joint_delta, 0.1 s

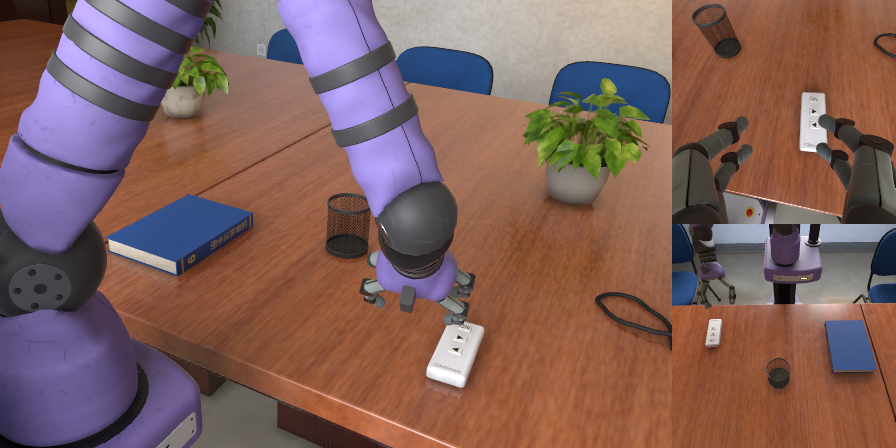R joints 39 22 -23 132 79 47 -47, 395 -264 885, 63 14 -77, 18 -98 -4, 78, tips 18 -47 146, 18 47 146, -18 47 146, -18 -47 146. Torso joints 474. Camera -256 -461 1322, 80 39 -45, 46 -89 5

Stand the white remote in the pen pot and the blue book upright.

R507543501484557462475501t500499501i500500499m500500499r500500500
